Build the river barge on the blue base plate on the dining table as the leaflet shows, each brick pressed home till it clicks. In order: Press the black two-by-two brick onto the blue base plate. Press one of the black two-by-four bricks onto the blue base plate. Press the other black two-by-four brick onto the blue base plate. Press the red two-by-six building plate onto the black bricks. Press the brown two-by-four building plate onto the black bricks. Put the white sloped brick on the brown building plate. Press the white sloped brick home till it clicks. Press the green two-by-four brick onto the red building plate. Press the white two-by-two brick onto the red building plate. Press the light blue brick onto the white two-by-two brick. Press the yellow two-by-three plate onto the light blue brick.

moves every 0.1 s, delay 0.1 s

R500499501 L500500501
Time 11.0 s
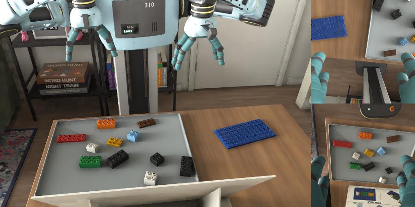C535 R455585440500600500598500522112t519434631i519566631m481566631r481434631e388565453 L532590435500600500402500479112t519566631i519434631m481434631r481566631e583568481

B500504503
B500513512
B500526524
B500539535
R507499503 L507500503 B500550545
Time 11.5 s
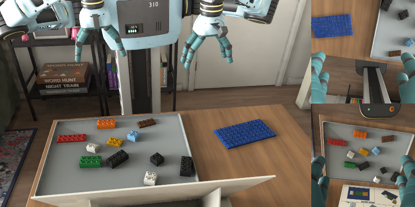C535 R468585440501600500596499527112t519434631i519566631m481566631r481434631e403565450 L546590440500600501404500473112t519566631i519434631m481434631r481566631e596568490

B499559553
B498564558
B498567560
B498566559
B499563556
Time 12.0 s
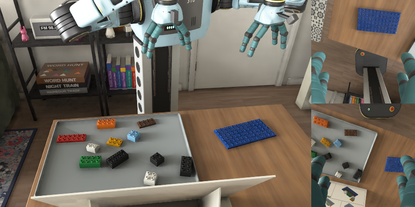C535 R520585450500600500589500546112t519434631i519566631m481566631r481434631e452565446 L597590465499600500411500454112t519566631i519434631m481434631r481566631e634568523

B499556550
B499547542
B500535532
B500522521
hold
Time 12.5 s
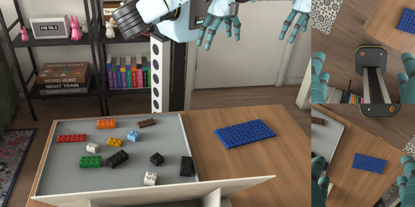C535 R554585462500600500582501558112t519434631i519566631m481566631r481434631e486565448 L628591488499600500418499442112t519566631i519434631m481434631r481566631e656568549

hold
hold
hold
hold
hold
